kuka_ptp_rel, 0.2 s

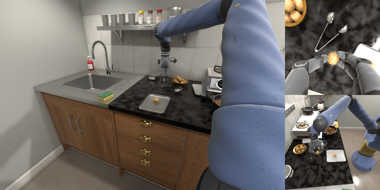R joints -25 133 3 76 -72 43 -39, 681 -815 102, 0 -2 -100, -68 73 -1, 26, tips 0 -25 177, 15 23 178, -15 25 178. Torso joints 414. Base. Head -43 26. Camera 121 -70 421, 66 -61 -44, -68 -73 0

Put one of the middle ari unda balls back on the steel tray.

PTP_REL {A1 5.92, A2 -1.15, A3 -1.13, A4 8.45, A5 0.78, A6 -2.40, A7 9.80}
GRIP(11.5)
